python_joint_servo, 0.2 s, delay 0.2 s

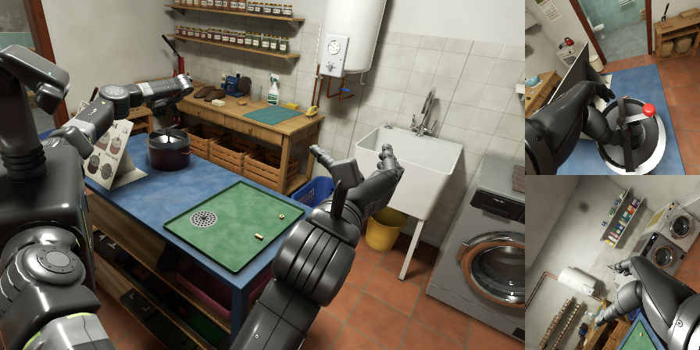R joints 53 68 -6 102 -80 42 -96, 490 -332 1398, 35 92 15, 93 -36 1, 96, tips 15 -12 123, 21 106 124, 4 106 125, -13 107 122, -28 104 102. L joints 117 59 -124 40 64 -98 119, 410 757 1099, 11 25 -96, 78 -62 -7, 75, tips 15 -2 124, 24 -91 126, 7 -92 125, -10 -40 66, -22 -39 59. Torso joints 311. Base. Camera 149 -656 1591, 43 76 -48, 89 -45 8
right.servo_j([0.921, 1.193, -0.106, 1.789, -1.403, 0.734, -1.668])
right.gripper.move(0.096)
right.move_thumb(0.015, -0.012, 0.123)
right.move_index(0.021, 0.106, 0.124)
right.move_middle(0.004, 0.106, 0.125)
right.move_ring(-0.013, 0.107, 0.122)
right.move_little(-0.028, 0.104, 0.102)
left.servo_j([2.038, 1.032, -2.168, 0.692, 1.119, -1.719, 2.079])
left.gripper.move(0.075)
left.move_thumb(0.015, -0.002, 0.124)
left.move_index(0.024, -0.091, 0.126)
left.move_middle(0.007, -0.092, 0.125)
left.move_ring(-0.010, -0.040, 0.066)
left.move_little(-0.022, -0.039, 0.059)
torso.move(0.311)
base.move(0.000, 0.000, 0.000)

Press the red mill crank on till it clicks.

left.servo_j([2.255, 1.217, -2.181, 1.121, 0.873, -1.758, 2.348])
left.gripper.move(0.074)
left.move_ring(-0.010, -0.040, 0.065)
left.move_little(-0.021, -0.039, 0.059)
